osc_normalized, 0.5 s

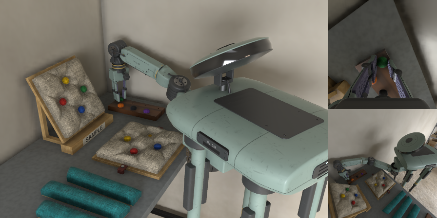R 866 -12 49, 0 0 -100, 0 -100 0, 28. Base. Camera -578 744 816, 72 -51 -46, -58 -82 0

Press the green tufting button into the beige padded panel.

[-0.003, 0.002, 0.085, 0.000, 0.000, 0.000, 0.67, 0.000, 0.000, 0.000]
